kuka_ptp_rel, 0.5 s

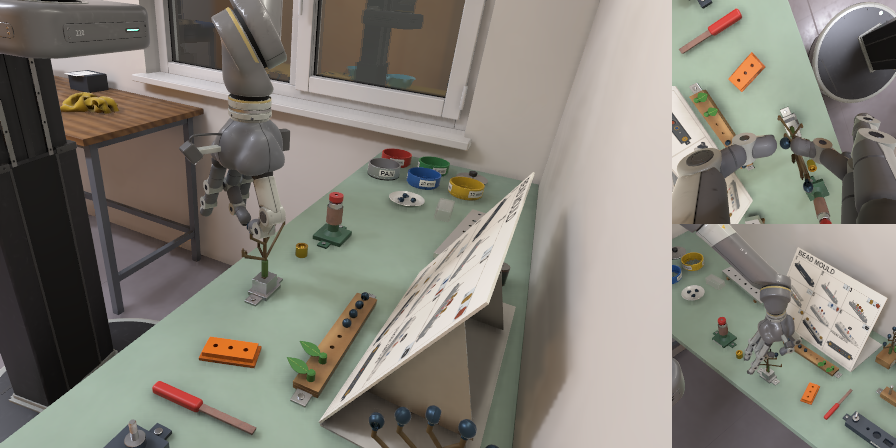R joints -30 62 -51 117 -90 -52 -22, 512 -104 156, 0 0 -100, -82 57 0, 16, tips 0 -21 157, 30 100 175, 0 18 160, -30 94 176. Torso joints 940. Camera 796 -663 494, -22 86 -46, 95 29 9

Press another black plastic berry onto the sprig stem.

PTP_REL {A1 2.24, A2 -0.15, A3 -2.81, A4 -10.81, A5 -7.64, A6 -7.17, A7 12.73}
GRIP(19.3)
SET_index({index_x 0.0, index_y 21.4, index_z -16.4})
SET_middle({middle_x 0.0, middle_y 1.2, middle_z 0.1})
SET_ring({ring_x 0.0, ring_y 27.1, ring_z -16.9})
